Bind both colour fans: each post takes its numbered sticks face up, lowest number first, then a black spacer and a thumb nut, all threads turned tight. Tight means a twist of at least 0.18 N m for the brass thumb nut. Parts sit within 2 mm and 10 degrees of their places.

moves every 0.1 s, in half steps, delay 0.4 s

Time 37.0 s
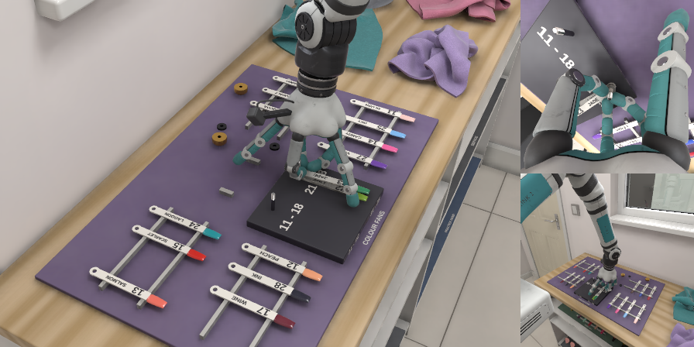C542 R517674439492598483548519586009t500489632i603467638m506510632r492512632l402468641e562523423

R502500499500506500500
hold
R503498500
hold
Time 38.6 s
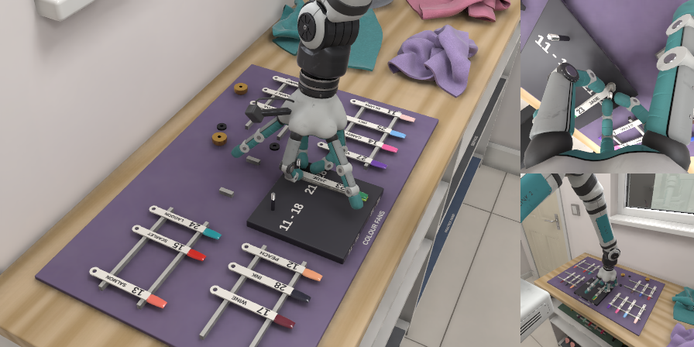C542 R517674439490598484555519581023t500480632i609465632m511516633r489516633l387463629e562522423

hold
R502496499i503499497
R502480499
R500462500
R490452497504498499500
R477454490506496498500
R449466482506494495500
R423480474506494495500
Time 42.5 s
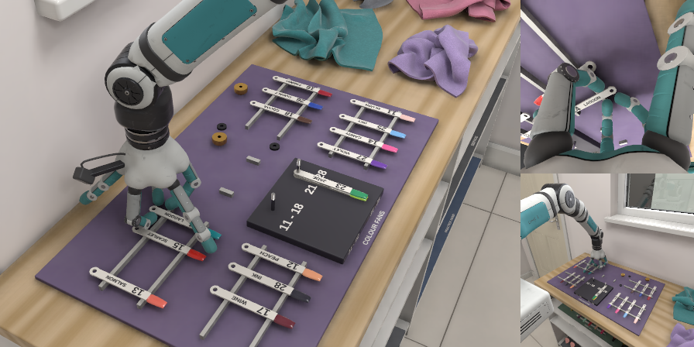C542 R460678420500600500545500589023t500480633i611464631m511516633r489515631l387463629e538552402

Rt500505500m497496500r502497501
Rt500505500m497495499r502497501
Rt500501500i504499496m497495500r500500502
Rt500501499m499499499r499501501
Rt500503497i502500498m498498497r500499499l502501502
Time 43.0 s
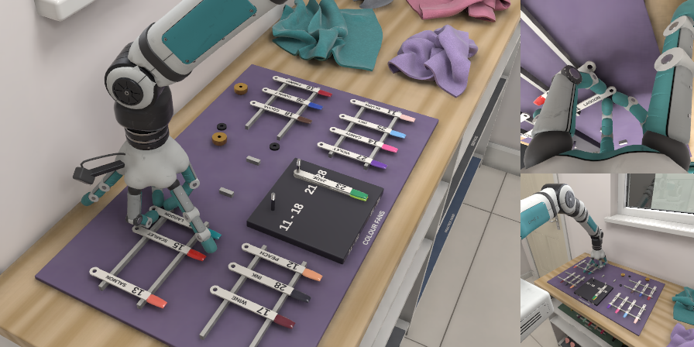C542 R460678420500600500545500589014t500485633i609464633m509513633r491512631l387463629e538553402

Ri500501500l505502504
R503496500t500504498i498501502l506502505
R504486499i499500501m499497498l506502505
R506462501498500501500t500503499i499500500r501498500l506502505
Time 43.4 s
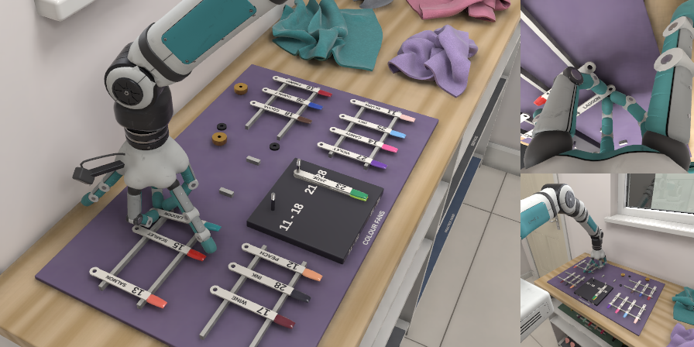C542 R460678420500600500545500589011t500486633i609464633m507511634r492511631l387463629e538553401

R511440504497502502500l506502505
R533434512495502504500m500498499
R559442519496502501500t500502498i497501502l502500501
R584462528496502501500l500500499
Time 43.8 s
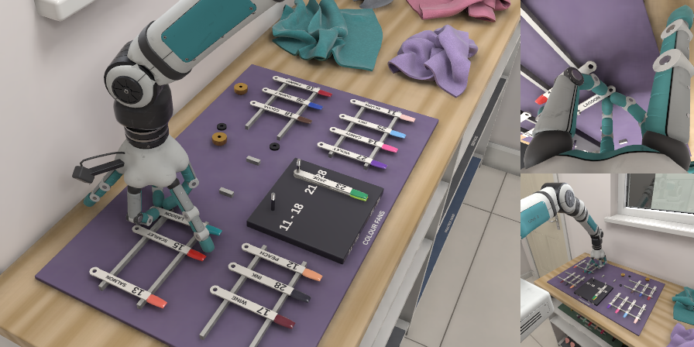C542 R460677420500600500545500589011t500487633i605466636m507511633r492512631l394466635e539552401

R597482532496502501500r500498499
R606494536496500501500l500500499
R604496534496500501500
R606498533496502501500
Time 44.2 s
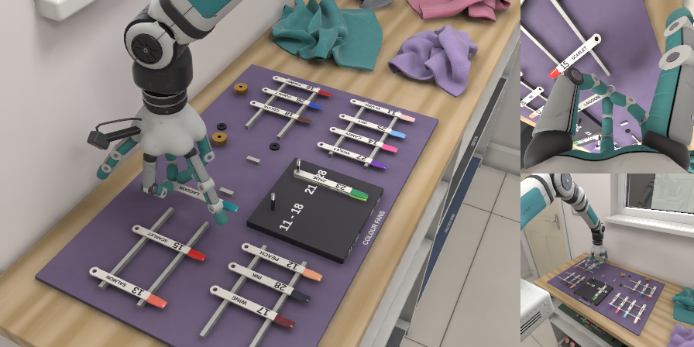C542 R469664423498600497546503589010t500487633i603466637m507510633r492511632l399467639e544538403

R606500533496502501500
R603500533496502501500
R596500531496500501500
R580500526496500501500m500499500r500498498l500500501
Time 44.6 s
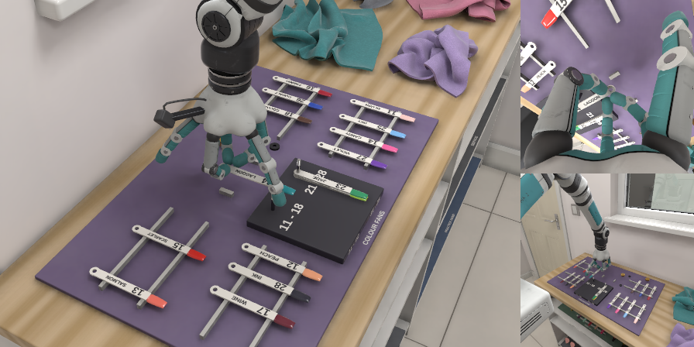C542 R490663430497600494546507588011t500486633i601467638m507510633r492511632l399467638e553524408

R559502519496502501500
R534506511
R518510506
hold
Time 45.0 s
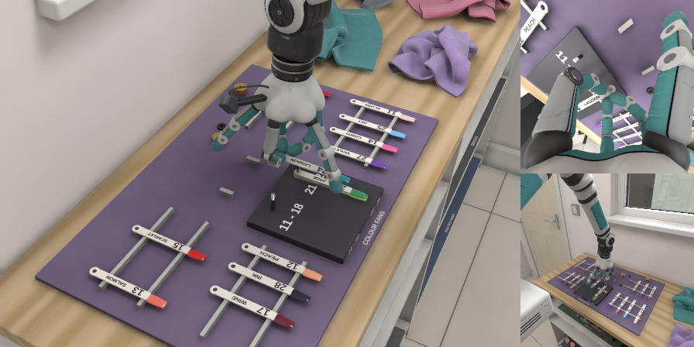C542 R511664437495599491547510588011t500486633i601467638m507510633r492511632l399467638e562516414

hold
R502498499
hold
R503500500498500501500
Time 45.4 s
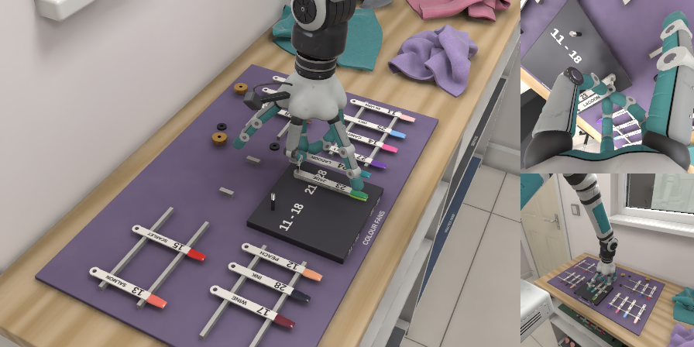C542 R517665439495599490548512587011t500486633i601467638m507510633r492511631l399467638e565515418

R504504502492498509500
R502506503485498517500
R502506503488498514500
R502504503
R503504500
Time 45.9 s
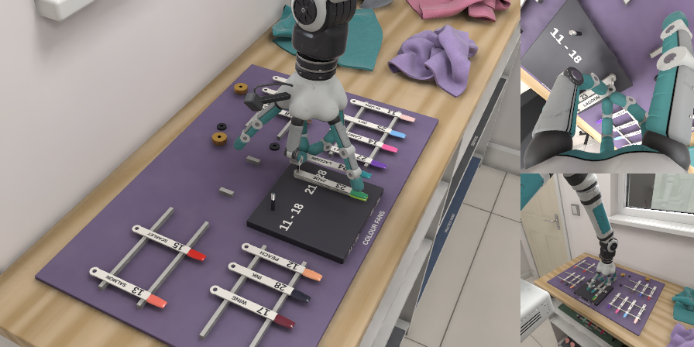C542 R517666439494599489547513587011t500486633i601467638m507510633r492511631l399467639e565515418

R500506500
R500508500
R503506500
R503502500
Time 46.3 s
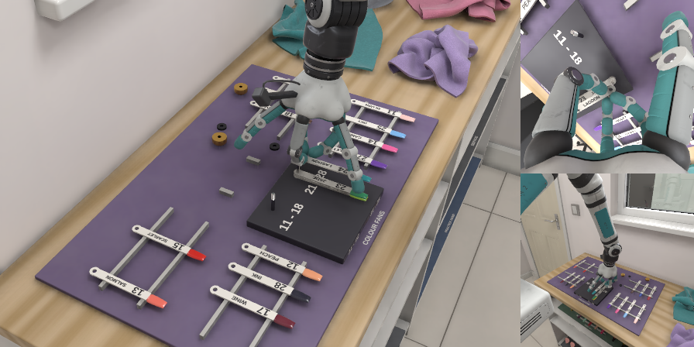C542 R517667439487597482545522587011t500486633i601467638m507510633r492511631l399467639e566517422

R503500500
hold
hold
R502514499
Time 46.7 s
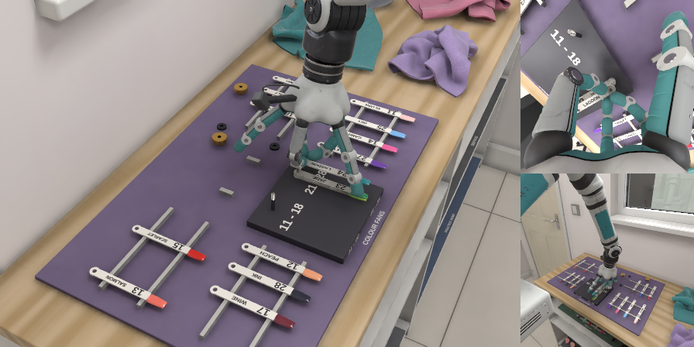C542 R517669440487597482545522587011t500486633i601467638m507510633r492511631l399467639e565518422

R502528499
R503526500
R503512500
hold
R502500499
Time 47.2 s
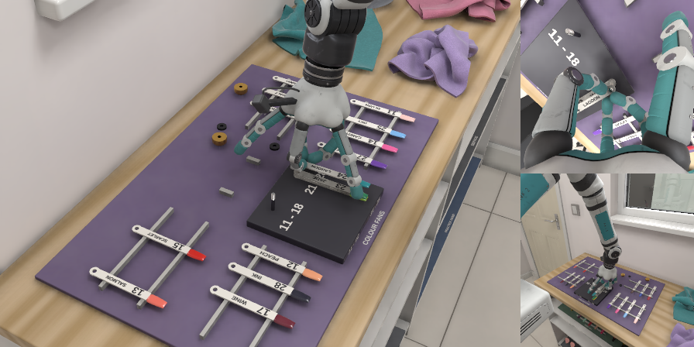C542 R517671439487597482545522587011t500486633i601467638m507510633r492511631l399467639e565519423

hold
hold
Rm501500500
Rt500501500m501500500r500499500
Rt500499500m500501500r500501500
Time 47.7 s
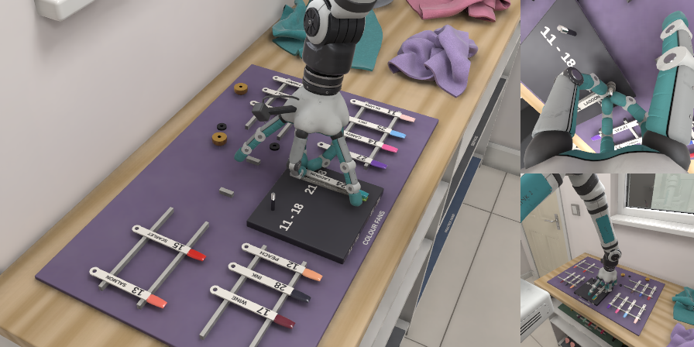C542 R517674439487597482545522587011t500486633i601467638m507510633r492511631l399467639e563522424

Rr499501500
Rt500498500m501501500
Rt500496500i505498497m503504500r497504501l495498497
Rt500495499i508497494m504505499r497505501l492497494
Ri508497493r497504501l491497493
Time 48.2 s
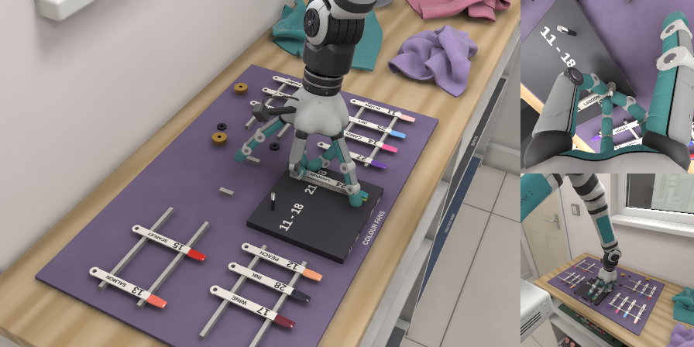C542 R517674439487597482545522587011t500486633i601467638m508511633r492511631l399467639e563522424

Rm502502500r499501501l494498494
Ri504499497l496499496
Ri505499495l498499498
Ri506498494l498499498
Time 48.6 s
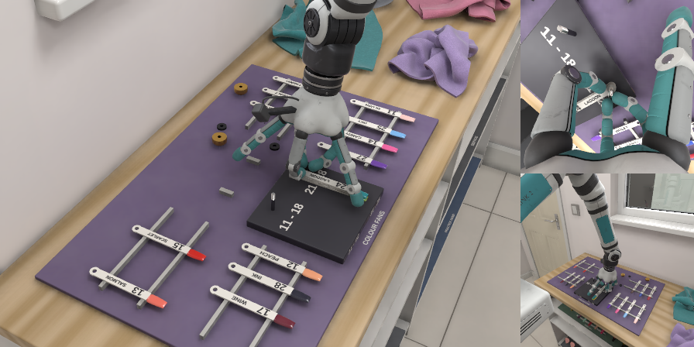C542 R517674439487597482545522587019t500482633i606465635m510514633r490514632l395466636e563522424

Ri504499497
Rl497499497
Rl496499496
R503494500
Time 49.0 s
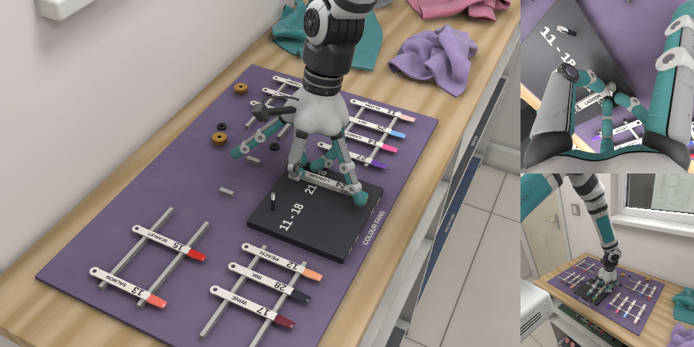C542 R517674439487597482545522587023t500480632i609464633m511516632r489516632l391465633e563522424

R503480500
R502464503
R506454511503502498500
R516456523506502495500
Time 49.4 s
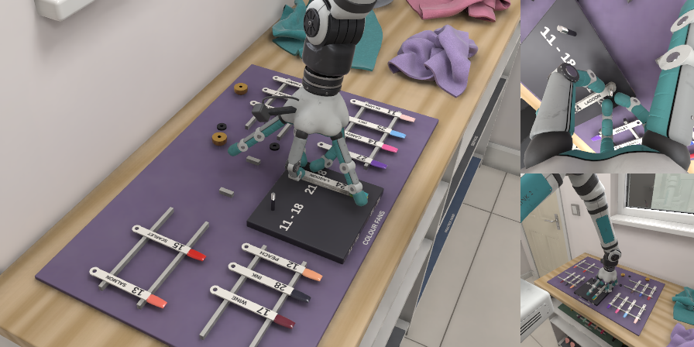C542 R517674439487597482545522587023t500480632i612464630m511516632r489516632l390464632e563522424

R529468549508502494500
R541484570508500494500
R549494584508500494500
R551496590509502493500
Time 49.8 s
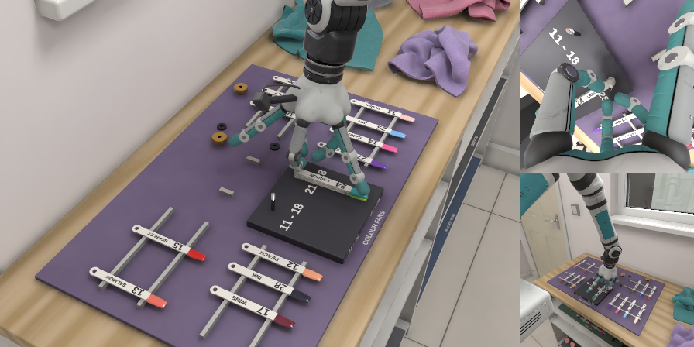C542 R518668440487598483546521586023t500480632i611464631m511516632r489516632l390464632e566517422

R552498591509502493500
R553502588509502493500
R551512582508502494500
R543522573508500494500
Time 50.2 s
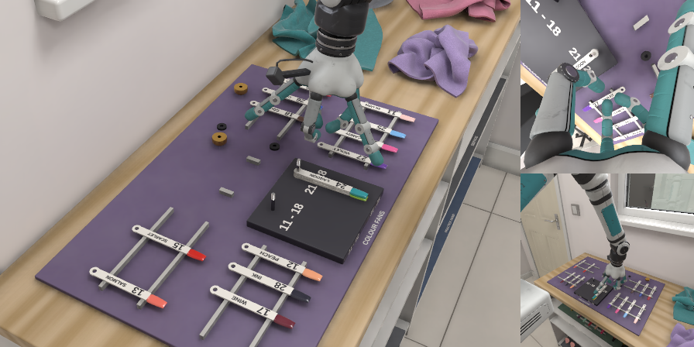C542 R525663454491599489547514587023t500480632i611464631m511516632r489516632l390464632e571515426

R530534550509500493500
R516538526509502493500i502499498
R506532508
R502522499
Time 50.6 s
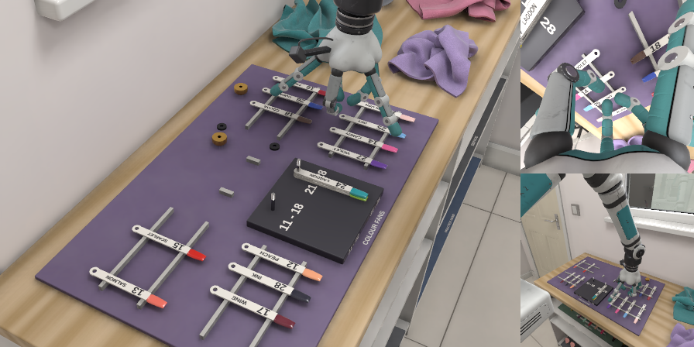C542 R536664473496600495549507587023t500480632i611464631m511516632r489516632l390464632e576517434

R502510499
hold
hold
hold
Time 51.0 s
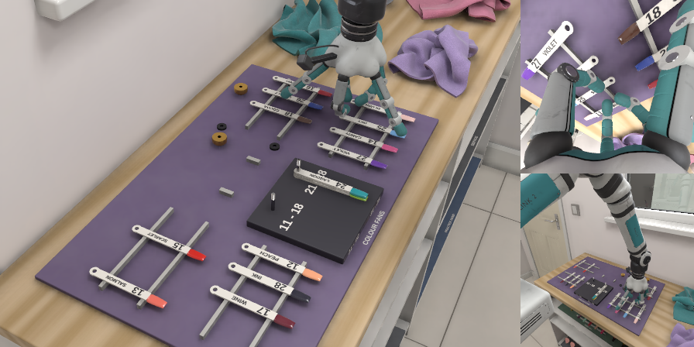C542 R540672481500600499550501587023t500480632i612463630m511516632r489516632l390464632e575523439

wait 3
R500512500
R500526500
R502526499
R502516499
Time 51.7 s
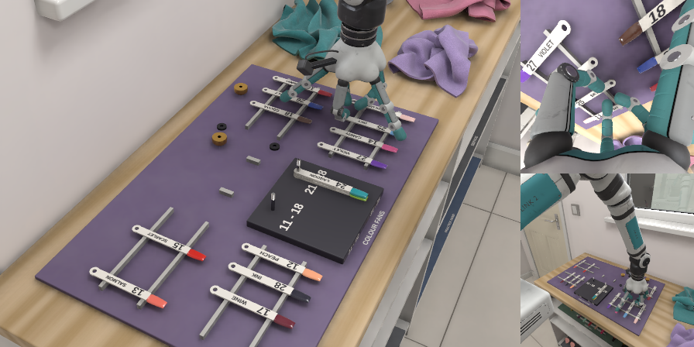C542 R540673481500600500550500587023t500480632i613463629m511516632r489516632l390464632e575524439

R502506499
hold
Rr499501502
hold
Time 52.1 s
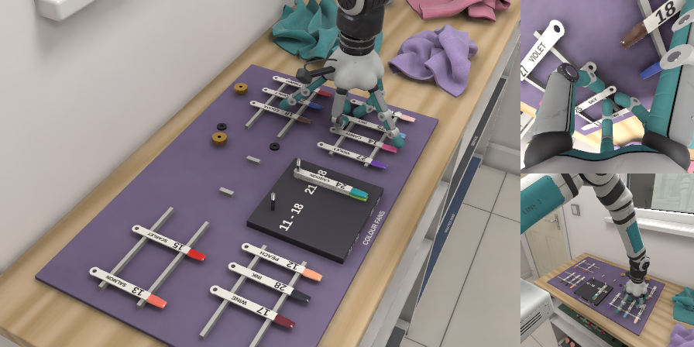C542 R540678481500600500550500587023t500480632i613463629m511516632r489515632l390464632e574528440

Rt500501500m499499500r500500502l498499498
Rt500505500m497496500r502498501
hold
Rt500504500m497496500r502498501
Rt500504500m497496500r502498502
Rt500504500m497496500r502498502
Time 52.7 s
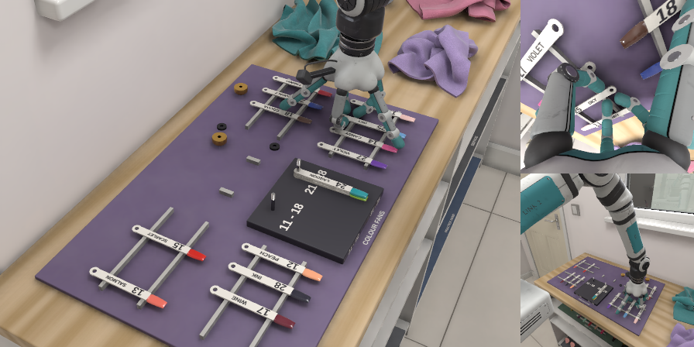C542 R540678481500600500550500587022t500480632i613463629m511516633r489515631l390464631e573528441

Rt500499500m497496500r499502502
Rt500501499i499500501m499498499r500501501
Rt500503497i497501503m499498496r500499499l501501501
Ri494502505m499499497l503501503
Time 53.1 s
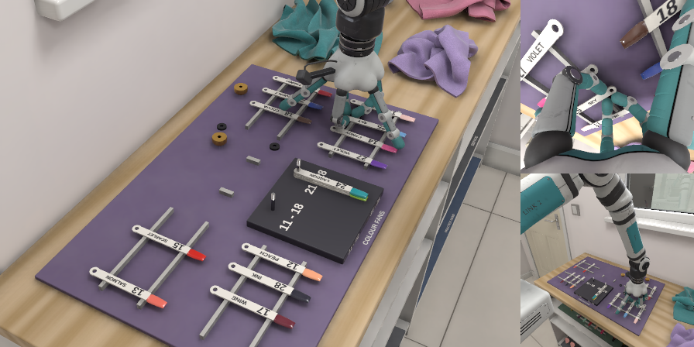C542 R540678481500600500550500587013t500486632i613463629m508511633r491512631l389464631e573528441

Rt500503498i493502506l504502504
R502496499i494502505m500497499l503501503
R500486497i494502505r500499501l503501502
R500462497498498501500t500502499i494502504l502501502
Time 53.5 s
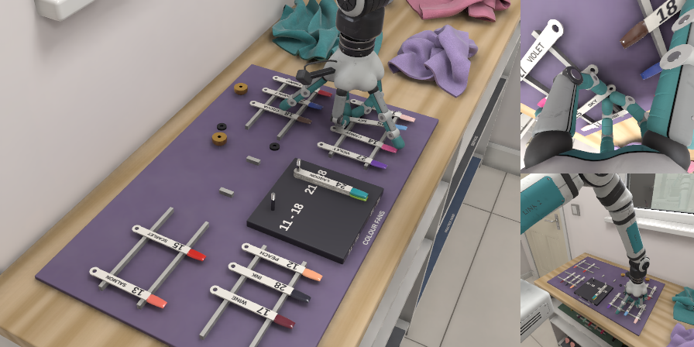C542 R540678481500600500550500587011t500486632i613463629m507510633r491512631l390464631e573528441

R498442491497498502500r501499500l502501501
R489436473497500502500i497501502l503501502
R474444452495500504500i496501502r501499499
R461462429494498502500l504501503
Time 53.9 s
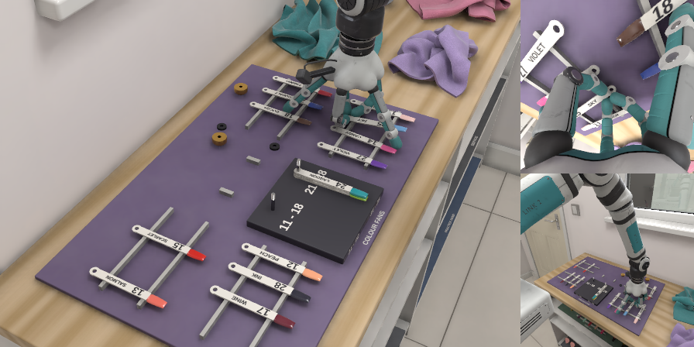C542 R540677481500600500550500587011t500487632i606465635m507510633r491512631l394466636e574527440

R453482412494498502500
R449494405494500502500
R449498408494500502500
R453500409494500502500
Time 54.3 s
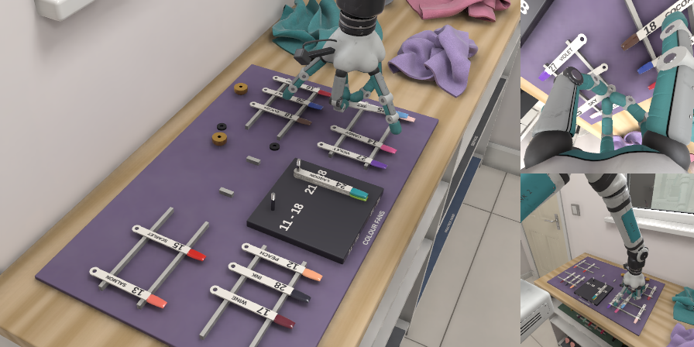C542 R537665475498600497549503587010t500486632i600467639m507510633r492511631l397467638e576518434

R455500415495500504500
R463500432494498505500
R474502452
R486506473497500502500
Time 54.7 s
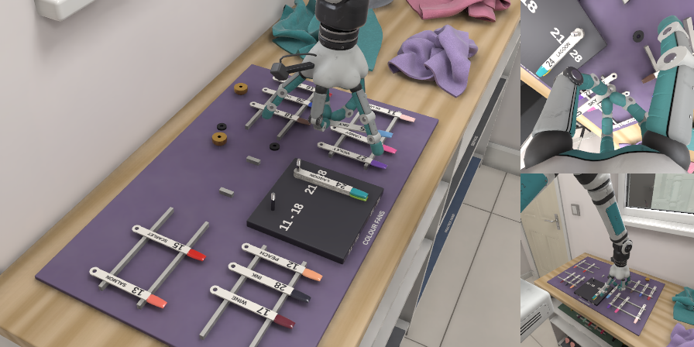C542 R526663456497600494548507587010t500486632i597468640m507510633r492511631l400468640e570515425

R494508487
R499506496
R502502499498500501500
Rm500498499r501498498l499500499
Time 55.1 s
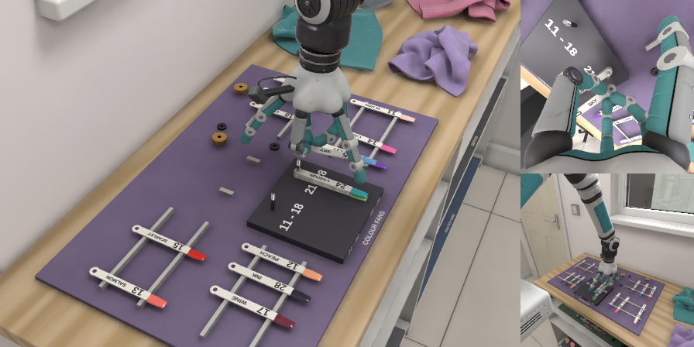C542 R518664441495599491547511587010t500486632i597468640m507510633r492511631l401468640e566514418

hold
hold
R503502500497510502500l502500501
R504506502492518506500
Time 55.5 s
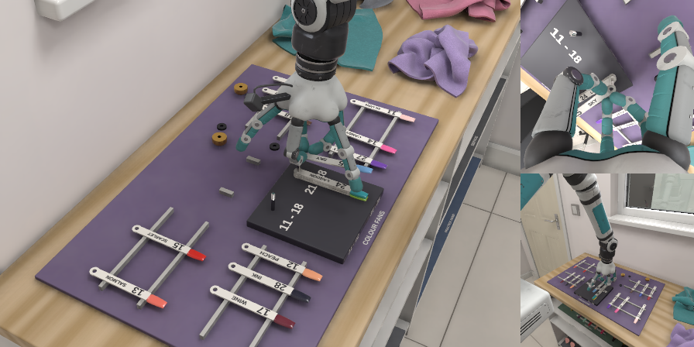C542 R517665439494599490548512587010t500486632i597468640m507510633r492511631l401468640e565515418

R504506502494514505500
R503504500
R502504499
R500506500
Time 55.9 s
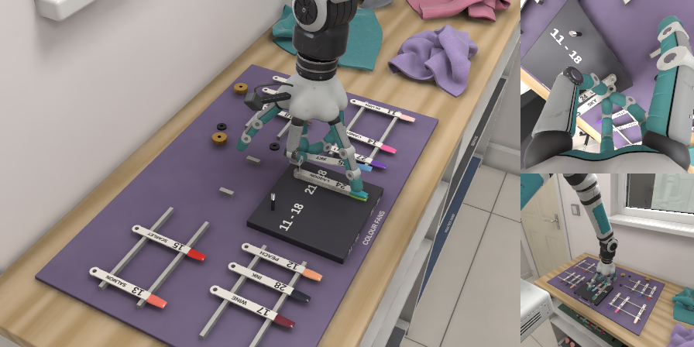C542 R517666439493599489550513586010t500486633i597468640m507510633r492511630l400468639e565515418

R501506502
R503506500m501498500
R503504500
hold
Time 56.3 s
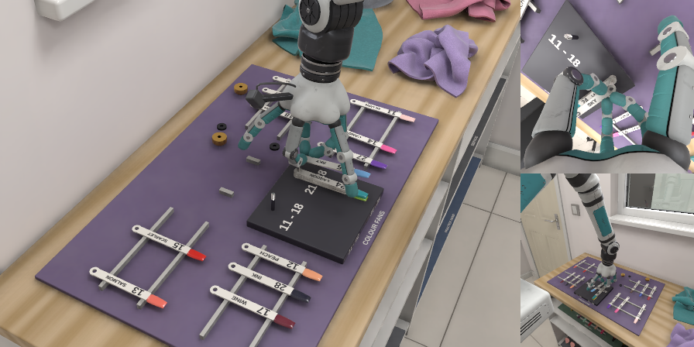C542 R518667439491599487555516582010t500486633i597468640m507510633r492511630l402468640e565516420

hold
hold
R502494499
R502490499
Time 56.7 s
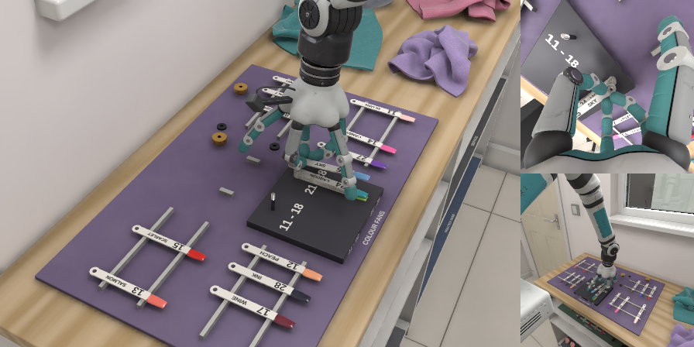C542 R517669439491599487555516582010t500486633i597468640m507510633r492511630l402468640e564517420

R503488500
R503490500
hold
hold
hold
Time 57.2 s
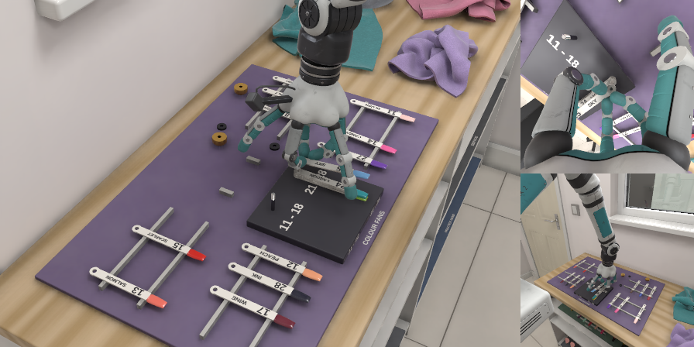C542 R517668439491599487555516582010t500486633i597468640m507510633r492511630l402468640e565517420

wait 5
R501476502
R502454503
R507446509502500499500
R516454520505498496500
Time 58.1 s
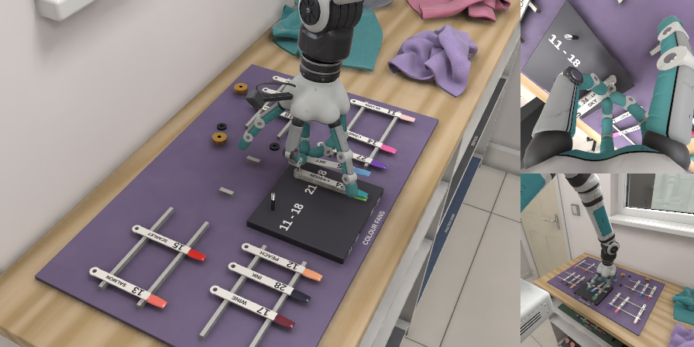C542 R517667439491599487555516582010t500486633i597468640m507510633r492511630l402468640e565516420

R527468550505496496500
R541482574505496496500
R551492590505498496500
R554496593505496496500
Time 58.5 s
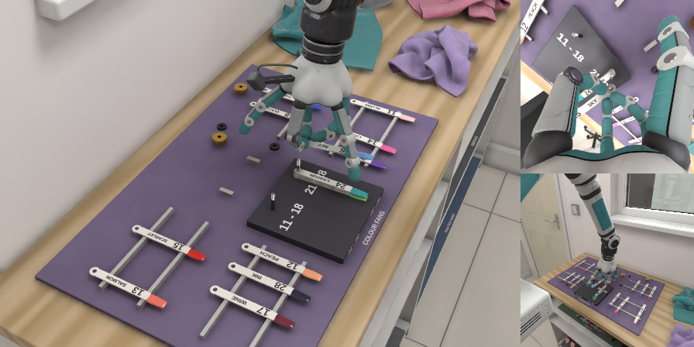C542 R518658441491599488555515582010t500486633i597468640m507510633r492511630l402468640e569511418

R552498594506496495500
R552502594507496497500
R550516585507496497500
R544534575506496495500
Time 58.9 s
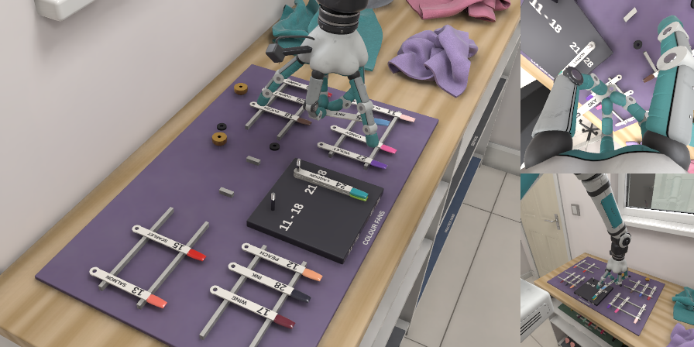C542 R527655457494599491553511584010t500486633i597468640m507510633r492510630l402468640e574509422

R528560552506498495500
R517578527507498497500
R507574509507496497500
R503558500506496498500
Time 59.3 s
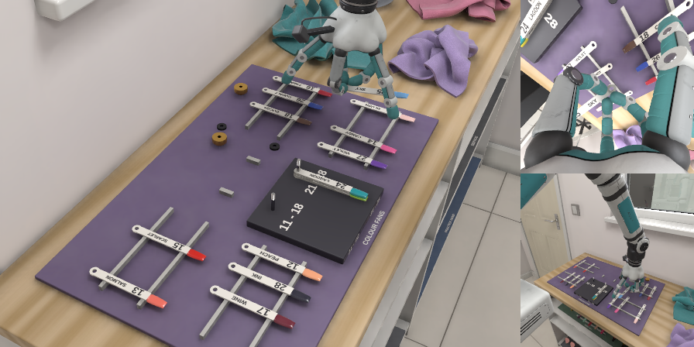C542 R537657476497600495550506586010t500486633i597468640m507510633r492510630l402468640e579513431

R500540497504498499500
R500526497
R502510499
R502502499
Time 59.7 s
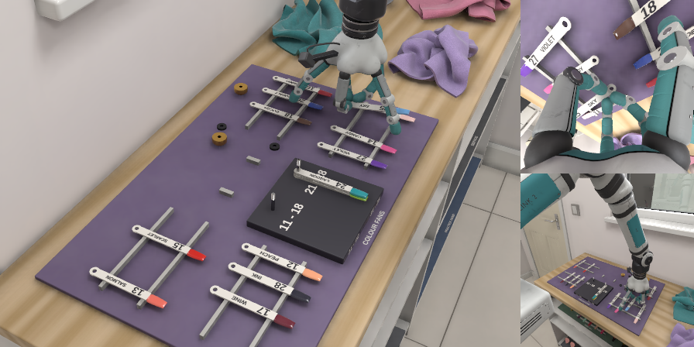C542 R540672482500600499548501588010t500486633i597468640m507510633r492510630l402468641e576523439

Rt500503498r499499499
hold
Rt500502499r500499500
Rt500501500m500499500
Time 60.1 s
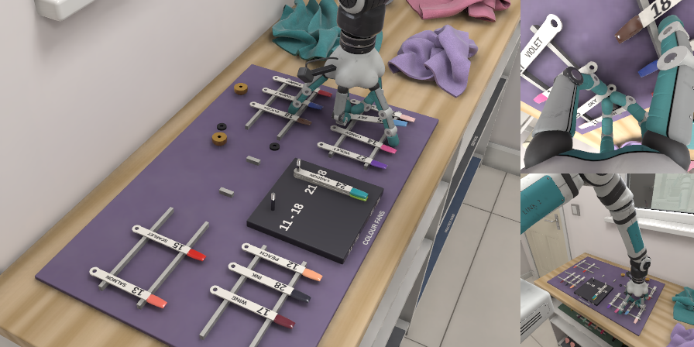C542 R540677482500600500548500588010t500486633i598468640m507510633r492510630l402468641e574528441

Rt500499500m500501500r501500500
Rm501501500r500501500
Rt500498500r499502500
Rt500498500m501502500
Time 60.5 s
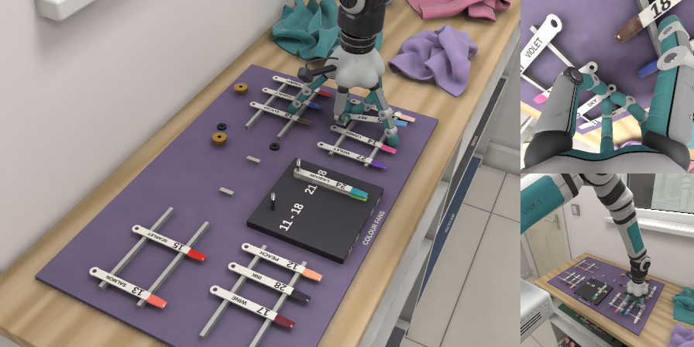C542 R540677482500600500548500588010t500486633i598468640m507510633r492510630l402468641e574528441

Rt500497500m502503500r498503500
Rt500496500m503504500r498503500
Rm502503500r499502500
Rr499500500
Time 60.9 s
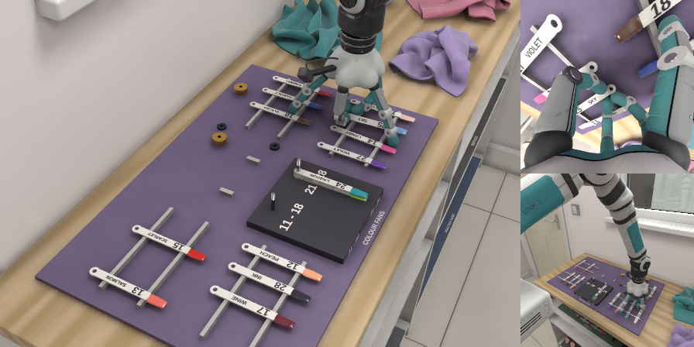C542 R540677482500600500548500588012t500485633i598468640m508510633r492511631l402468641e574528441

Rr500499500
hold
hold
R502488499
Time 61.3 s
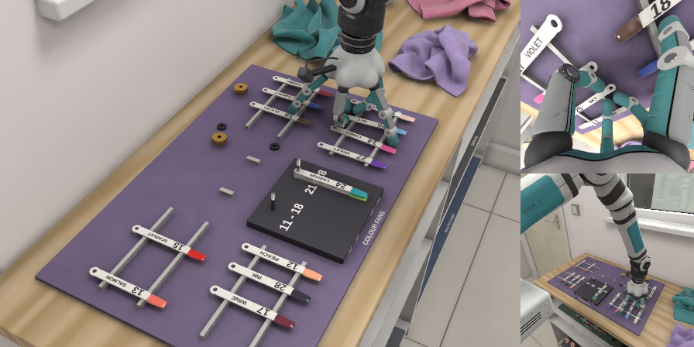C542 R540677482500600500548500588020t500481633i598468640m511514633r490514630l402468641e574528441

R503478500500502500500
R503478500i503499498m501501500r500501501l497499498
R503484500500502500500i508498495l492497494
Ri509497494r499502502l489497492
Ri509497494l489497492
Ri508498494l492498494
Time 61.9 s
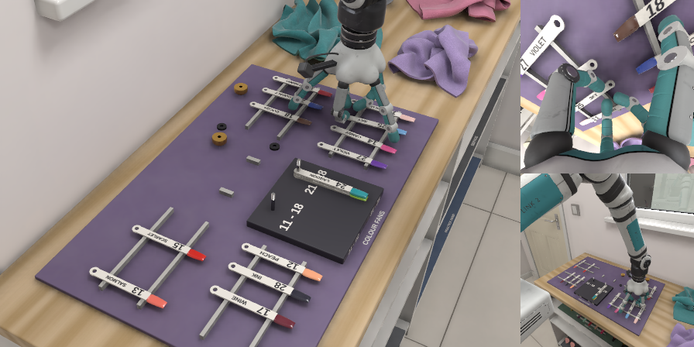C542 R541675482500600500549500587020t500481633i598468640m511514633r490513630l402468640e575526440

Ri506498495
Rl498499498
hold
Ri501500499
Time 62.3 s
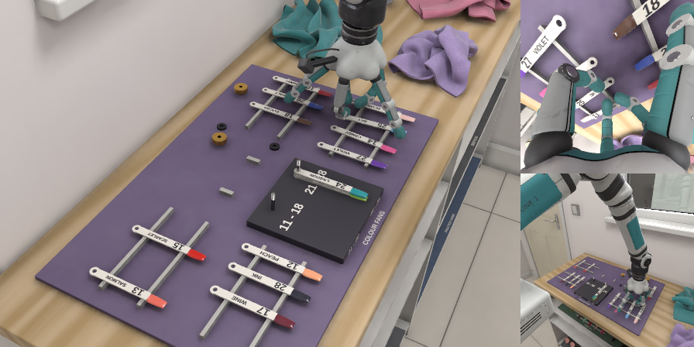C542 R541673482500600500549500587022t500481633i608465633m511515633r489515632l390464632e575525440

hold
Rl499500499
hold
R502500499i502499498
R499512496
R498524494l498499498
R498524497i501500499
R499516498
R502506499l499500499
